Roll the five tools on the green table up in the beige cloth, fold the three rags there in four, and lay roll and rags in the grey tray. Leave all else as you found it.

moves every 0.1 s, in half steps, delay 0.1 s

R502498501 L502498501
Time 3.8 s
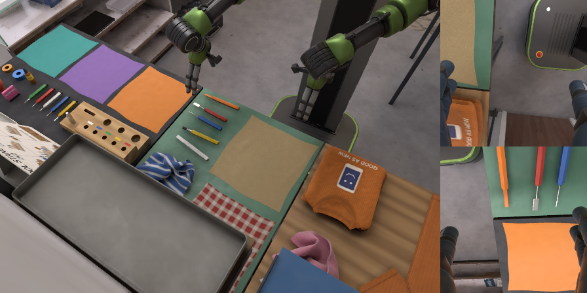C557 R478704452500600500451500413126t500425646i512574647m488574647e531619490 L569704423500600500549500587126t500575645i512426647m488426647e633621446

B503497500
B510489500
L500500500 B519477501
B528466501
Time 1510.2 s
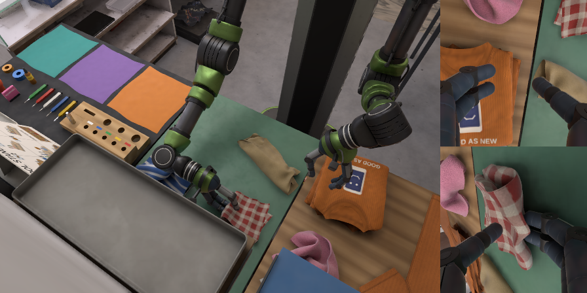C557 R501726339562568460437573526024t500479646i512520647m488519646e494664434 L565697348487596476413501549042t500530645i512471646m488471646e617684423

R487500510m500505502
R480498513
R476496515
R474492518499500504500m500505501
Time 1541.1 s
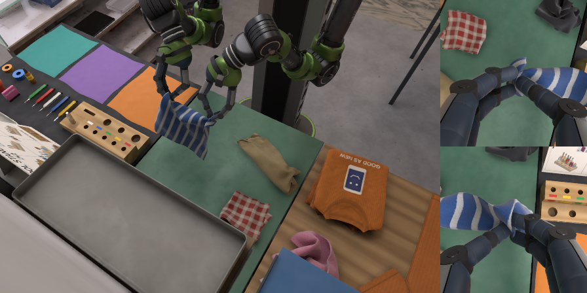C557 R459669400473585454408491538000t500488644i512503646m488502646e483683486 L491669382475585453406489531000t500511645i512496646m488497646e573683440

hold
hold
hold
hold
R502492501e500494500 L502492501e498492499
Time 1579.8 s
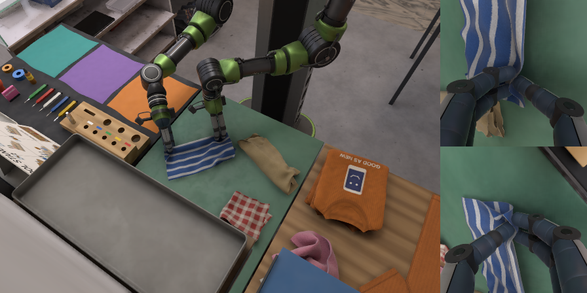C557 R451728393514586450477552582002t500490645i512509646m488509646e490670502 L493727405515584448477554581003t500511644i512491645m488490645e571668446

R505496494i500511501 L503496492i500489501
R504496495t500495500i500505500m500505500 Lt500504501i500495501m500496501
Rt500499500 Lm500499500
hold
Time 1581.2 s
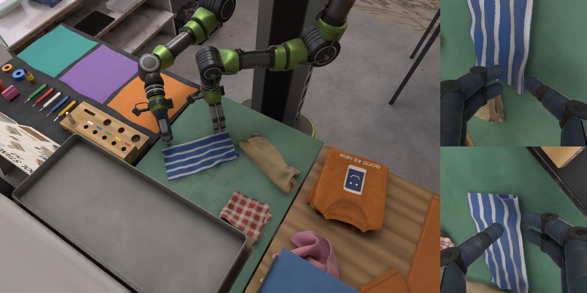C557 R449720398513586452472550582023t500480645i512519646m488519646e492670505 L492719411513586450473551581022t500520646i512481647m488481647e573669447

R507472498511474518500 L524466498511484521500
R507476498511474518500 L531470496511484521500
R507478498510474520500 L534474495511484521500
R508480496510474520500 L539476492511484521500
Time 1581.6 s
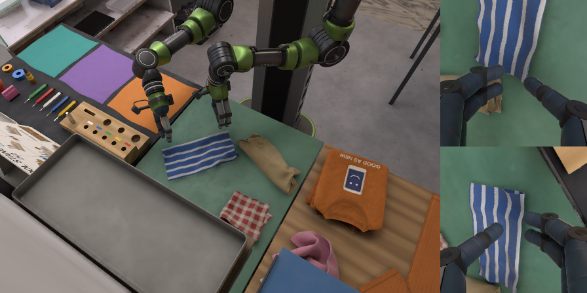C557 R450716398510591459455541579023t500480645i512519646m488519646e490670502 L496714410506590457460541582022t500520646i512481647m488481647e580670448

R510482497510474520500 L540478490511484521500
R511484496511474518500 L542480484511484521500
R511488496511474518500 L543480483511484521500
R512488494511474518500 L543482480511484521500
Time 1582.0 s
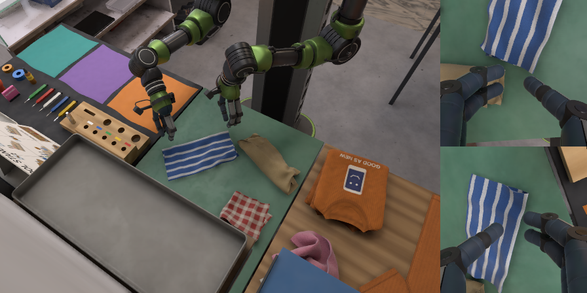C557 R451713397505594466438530573023t500480645i512519646m488519646e488670499 L503710408498593464447529580022t500520646i512481647m488481647e589670452

R512492497511474518500 L544482481511484521500
R514490495510472517500 L544482478510484517500
R514492495511470516500 L544482475508482513500
R516494495510468513500 L545482471507480510500
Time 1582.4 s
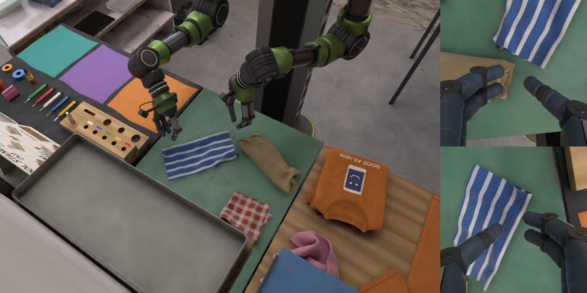C557 R453712396500596472425518563023t500480645i512519646m488519646e486669496 L510707404491595470437518576022t500520646i512481647m488481647e595670456

R518494493510466513500 L548484466507478508500
R520496493510466513500 L551484459507478508500
R524494491510468513500 L554484455507480508500
R524496491512468514500 L557486451507480508500
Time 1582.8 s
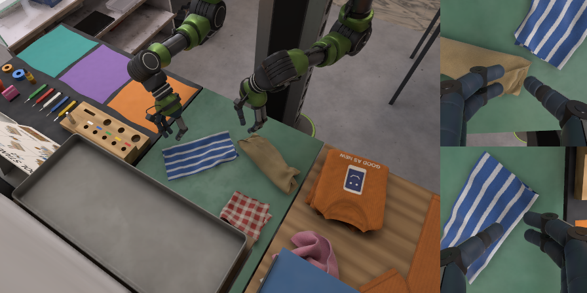C557 R457711395497598478412508547023t500480645i512519646m488519646e484669491 L519705398489596473427511568022t500520646i512481647m488481647e597669460

R527496491510468513500 L560486448506480509500
R527496491510468513500 L561486443506478509500
R527498491510470513500 L558488446506480509500
R520498493508478509500 L542492461504486505500
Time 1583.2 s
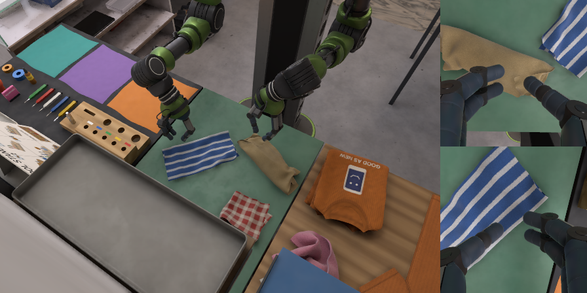C557 R461711393493598483405498530023t500480645i512519646m488519646e483668486 L529702388487596476419503558022t500520646i512481647m488481647e595669462

R510498497 L522496481
hold
hold
hold
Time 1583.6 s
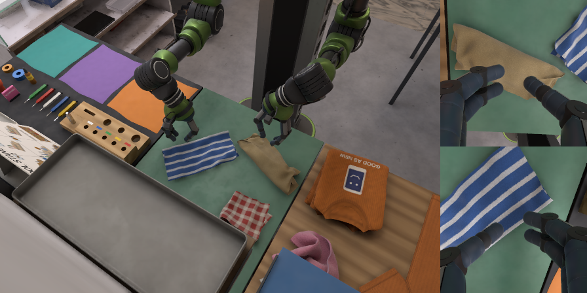C557 R462711393492599485403496525023t500480645i512519646m488519646e483667484 L531702385486596476417502556022t500520646i512481647m488481647e594669462

hold
R511506496502490501500t500495500i500505500m500505500
R520514493504478501500t500489500i500511500m500511500
R528520489507468500500
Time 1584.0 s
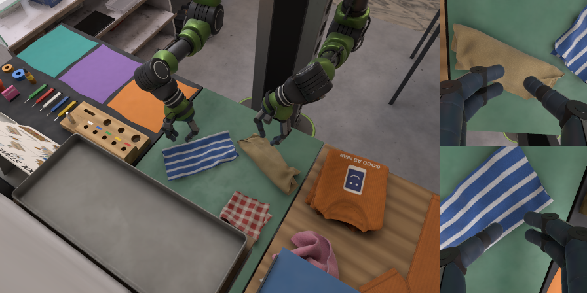C557 R464712392492599486402495520031t500475645i512523646m488523647e483667483 L531702386487596476417502556022t500520646i512481647m488481647e595669462

R530522490507466500500
R527524491509466502500
R526526492509468502500
R526528492509468502500
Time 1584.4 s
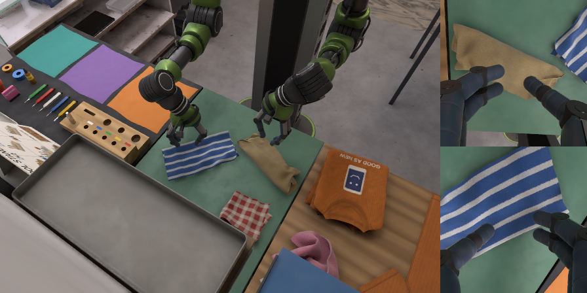C557 R468716390494599489400494500044t500469645i512530646m488530647e482666477 L531702385487596476417502556022t500520646i512481647m488481647e595669462

R526528492507468500500
R525530494510470497500
R523532493511472496500
R519534494512474494500
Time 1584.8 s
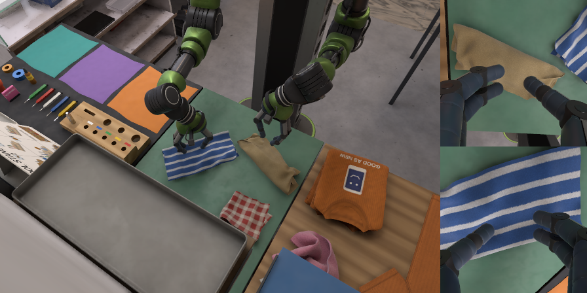C557 R473722389496600494402495481044t500469645i512530646m488530647e482663472 L531702385487596476417502556022t500520646i512481647m488481647e595669462

R516536495512476494500
R511538498508482496500
R506536499
R502524501
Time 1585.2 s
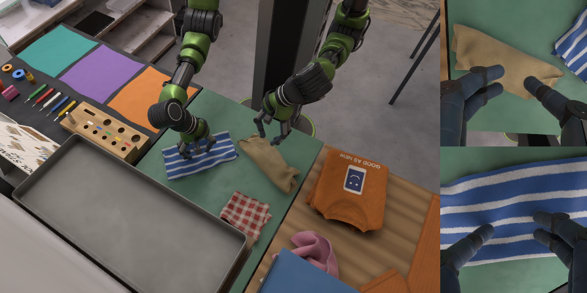C557 R475728388499600499405499470044t500469645i512530646m488530647e481661466 L531702385487596476417502556022t500520646i512481647m488481647e595669462

R500512503500500500500
hold
hold
hold
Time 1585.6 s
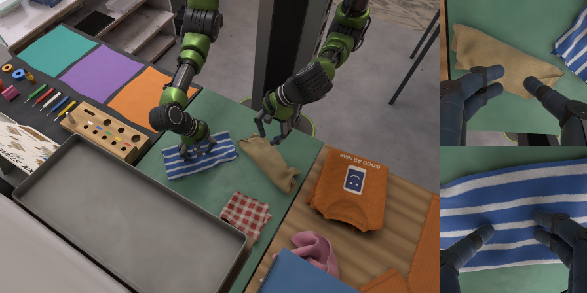C557 R475729388499600499405499470044t500469645i512530646m488530646e481661465 L531702385487596476417502556022t500520646i512481647m488481647e595669462

Rt500503500i500497500m500496500
Rt500504500i500496500
Rm500495500
Rt500504500i500496500m500496500
Rt500504500i500496500m500496500
Rm500496500
Rt500504501i500496501m500496501
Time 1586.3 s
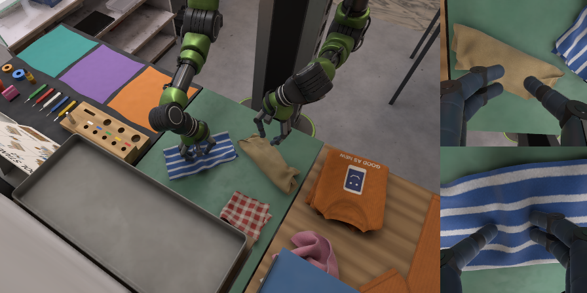C557 R475729388499600499405499469034t500474645i512524646m488525646e481661465 L531702385487596476417502556022t500520646i512481647m488481647e594669462

Rt500504501i500496501m500496501
Ri500496500m500496500
Rt500505500i500495500m500495500
Rt500505500i500494500m500494500
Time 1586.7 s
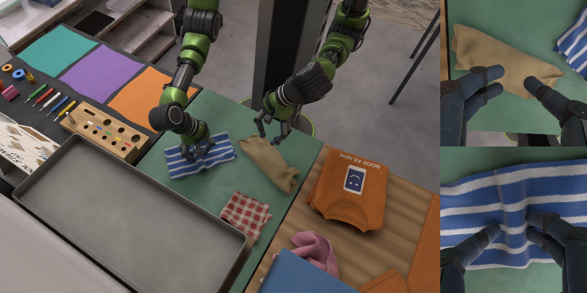C557 R475729388499600499405499469026t500477646i512520647m488520647e481661465 L531702386487596476417502556022t500520646i512481647m488481647e594669462

Rt500505500
Rt500505500i500495500m500495500
Rt500505500i500495500m500495500
Rt500504500i500495500m500495500
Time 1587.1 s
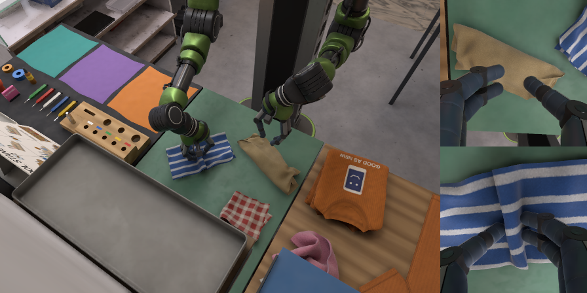C557 R475729388499600499405499470014t500483645i512515647m488515647e481661465 L531702385487596476417502556022t500520646i512481647m488481647e594669462

Rt500504500i500495500m500495500
Rt500504500i500495500m500495500
Rt500505500i500494500m500495500
Rt500499500i500494500m500494500
Rt500499500i500493499m500494500
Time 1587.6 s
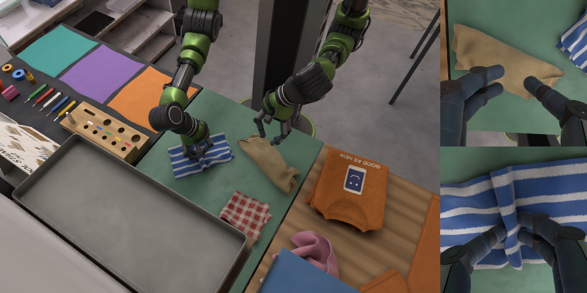C557 R475729388499600499405499470006t500487646i512510647m488509647e481661465 L531702386487596476417502556022t500520646i512481647m488481647e594669462

Rt500498500i500493499m500494499
Ri500493499m500494499
Ri500494499m500494499
Rt500503499i500497499m500498499
Rt500509497i500493497m500494497
Rt500515494i500489494m500490494
Rt500515493i500487493m500488494
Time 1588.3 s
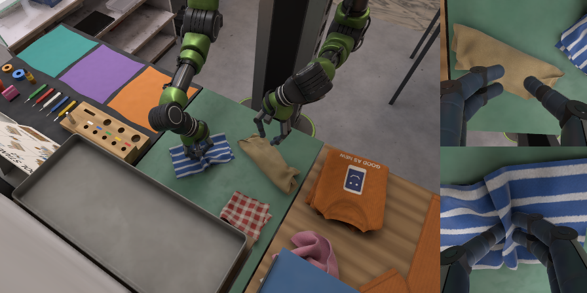C557 R475729388499600499405499470002t500486645i512506647m488504647e481661465 L531702385487596476417502556022t500520646i512481647m488481647e594669462

Ri500487494
Rt500514494
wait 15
R502494504499502502500
R502482504
R502472504496504502500m500490495
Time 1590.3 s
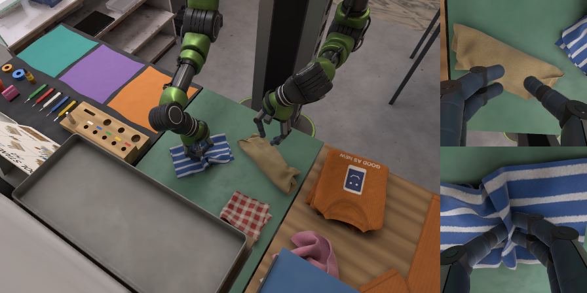C557 R475729388499600499405499470000t500488644i512505647m488503646e481661466 L531702385487596476417502556022t500520646i512481647m488481647e594669462

R500466503496504502500
R500466503493504502500
R500466503495502504500
R500468503495502504500
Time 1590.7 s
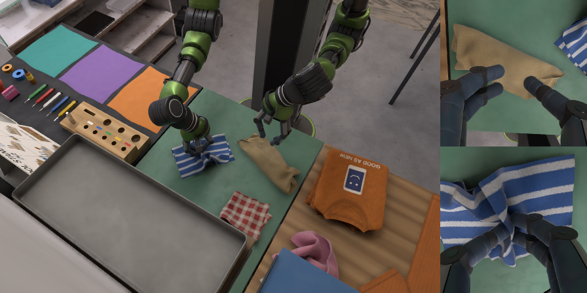C557 R475724388498600496404497472000t500488644i512505647m488503646e482662469 L531702385487596476417502556022t500520646i512481647m488481647e595669462

R502468501495502504500
R502478501
R502488501
hold
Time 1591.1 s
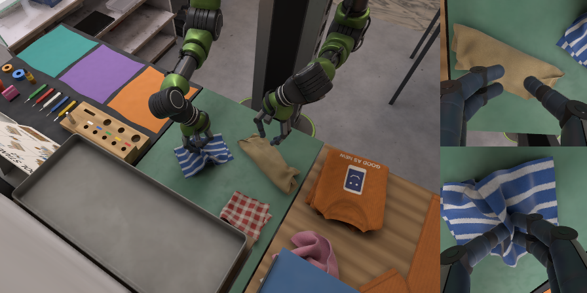C557 R475719388496600493404494473000t500488644i512505647m488503646e483663470 L531702385487596476417502556022t500520646i512481647m488481647e595669462

hold
R499482502497506500500
R500464500493510502500
R501452498490512503500
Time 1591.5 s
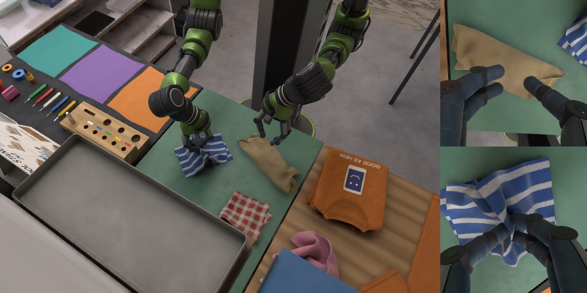C557 R475716388495600492403493476000t500488644i512505647m488503646e483664471 L531702385487596476417502556022t500520646i512481647m488481647e595669462

R502452497490512503500
R502456494490514503500
R502458491492514504500
R504462488493518502500
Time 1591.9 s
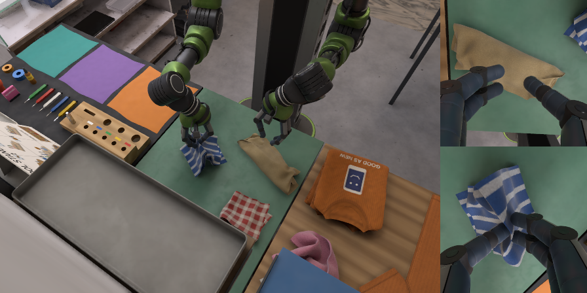C557 R475709387493599488402491483000t500488644i512505647m488503646e484664473 L531702386487596476417502556022t500520646i512481647m488481647e595669462

R505462484496522499500
R507464478495524496500
R509464469495526496500
R511466463497526498500
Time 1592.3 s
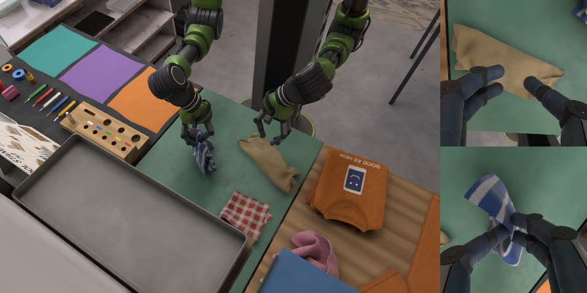C557 R476702383491599486400491498000t500488644i512505647m488503646e484664472 L531702385487596476417502556022t500520646i512481647m488481647e595669462

R513470460497526498500
R514476458495526496500
R514484458495524496500
R513488457495524494500
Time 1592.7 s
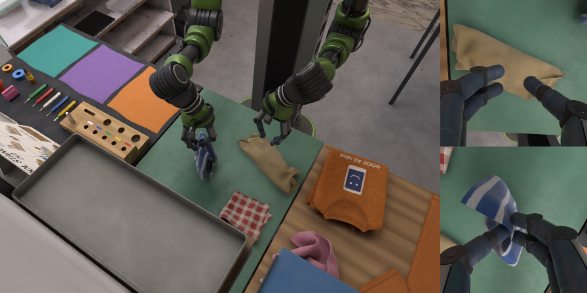C557 R478698376491598485401493512000t500488644i512505647m488503646e484663469 L531702385487596476417502556022t500520646i512481647m488481647e595669462

R511492456496522492500
R511494456494522491500
R511496453494522491500
R512498451494522491500
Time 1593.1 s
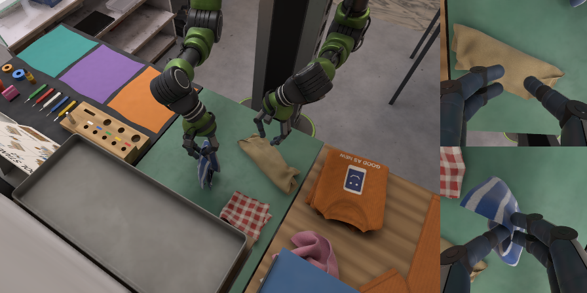C557 R480697367494598484404498527000t500488644i512505647m488503646e484660463 L531702385487596476417502556022t500520646i512481647m488481647e595669462

R511496448494522491500
R511496448494520491500
R512498451494520491500
R508498466496514492500
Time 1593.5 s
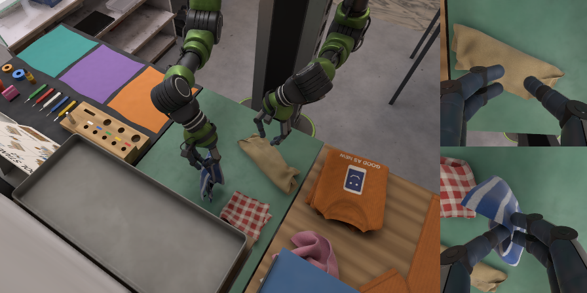C557 R482697359497598482407504538000t500488644i512505647m488503646e483658460 L531702385487596476417502556022t500520646i512481647m488481647e595669462

hold
R501498496
hold
hold
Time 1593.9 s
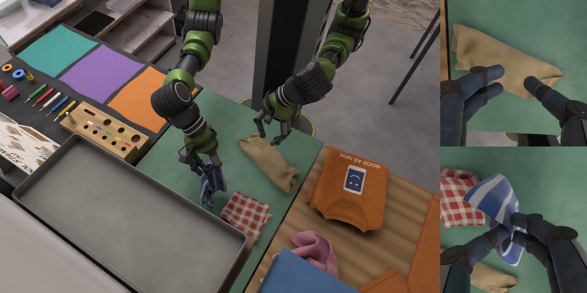C557 R483697355498598481409507542000t500488644i512505647m488503646e483657457 L531702385487596476417502556022t500520646i512481647m488481647e595669462

R500498503
hold
hold
hold
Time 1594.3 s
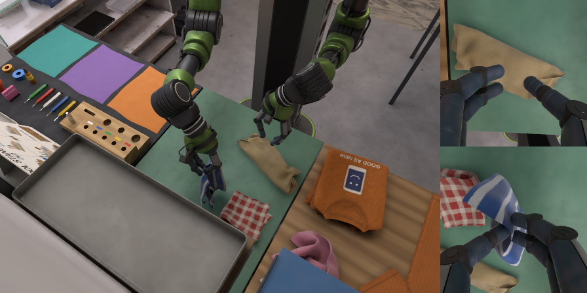C557 R483697355498598481409507542000t500488644i512505647m488503646e483657457 L531702385487596476417502556022t500520646i512481647m488481647e595669462

hold
hold
hold
hold
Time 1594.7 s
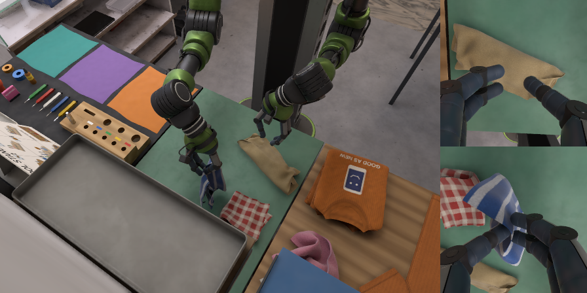C557 R483697355498598481409507542000t500488644i512505647m488503646e483657457 L531702385487596476417502556022t500520646i512481647m488481647e595669462

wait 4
R510498490496500495500
R520498480494500491500
R528500473492500487500
R524500475491500486500
R519500482489498484500
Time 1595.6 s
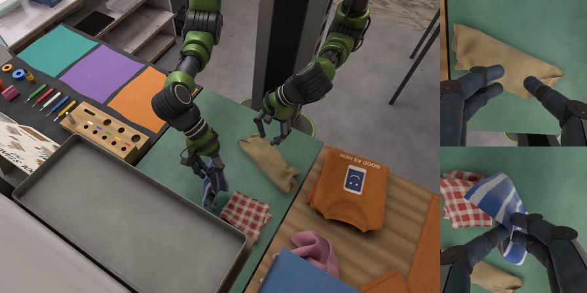C557 R486697352504598478410513541000t500488644i512505647m488503646e483656455 L531702385487596476417502556022t500520646i512481647m488481647e595669462

R511500488490498483500
R506508495492498481500
R501516498490498480500
R499524502490496480500
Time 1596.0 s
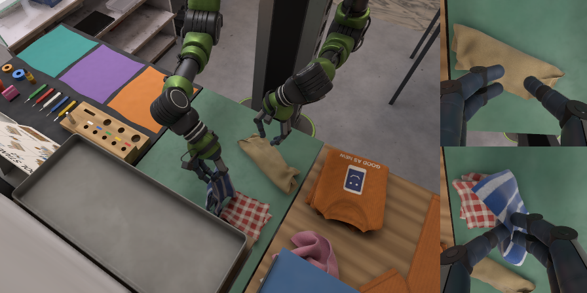C557 R488698349514595473411524539000t500488644i512505647m488503646e482656456 L531702385487596476417502556022t500520646i512481647m488481647e595669462

R496528505490496480500
R492526507493498482500
R488524509495498486500
R480522513497498490500
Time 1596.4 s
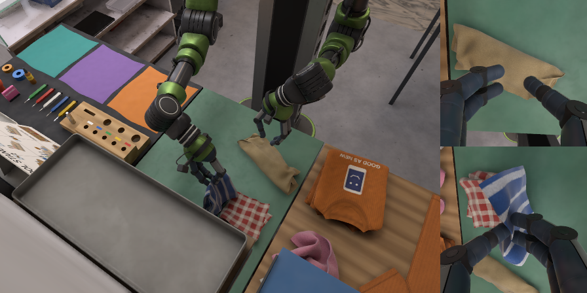C557 R488703349525592469414536536000t500488644i512505647m488502646e480656457 L531702385487596476417502556022t500520646i512481647m488481647e595669462

R474520518498498493500
R470520520498498493500
R467520520498500493500
R471520518498500493500
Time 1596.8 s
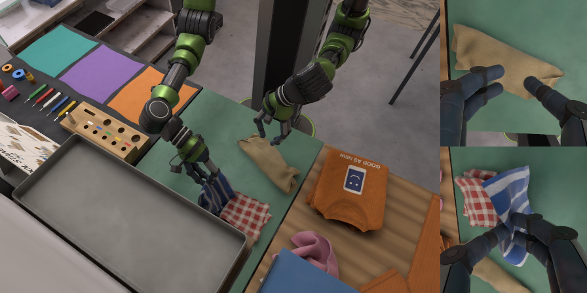C557 R484707352530590468415540535000t500488644i512505647m488502646e477657458 L531702385487596476417502556022t500520646i512481647m488481647e595669462

R472518517499500494500
R478518516499498494500
R478518513
R479520514500500497500
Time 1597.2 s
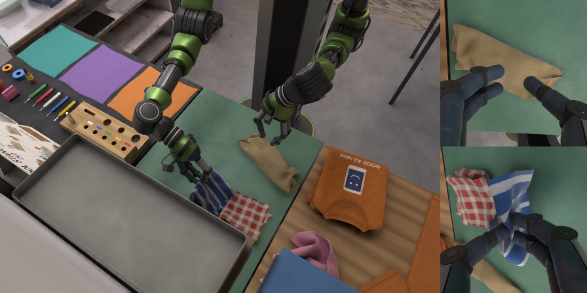C557 R479710354533589468417544534000t500488644i512505647m488502646e475657459 L531702385487596476417502556022t500520646i512481647m488481647e595669462

R479520514500500497500
R478522516499500494500
R476522515
R476524515499500494500
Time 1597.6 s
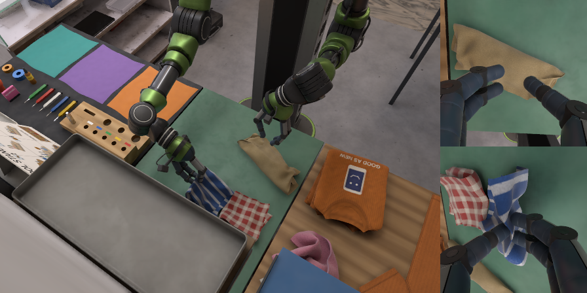C557 R475714357535588467418546534000t500488644i512505647m488502646e473656459 L531702385487596476417502556022t500520646i512481647m488481647e595669462

R475524516499500494500
R472526517499500494500
R471528518499498494500
R472528517499498494500
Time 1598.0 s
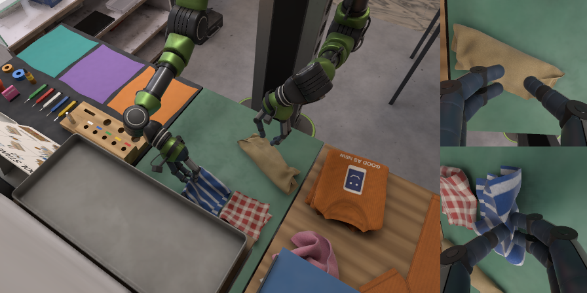C557 R471719359538586467419549534000t500488644i512505647m488502646e470655459 L531702385487596476417502556022t500520646i512481647m488481647e595669462

R474528518499498494500
R475524516499500494500
R476520515498500496500
R479520514499500494500
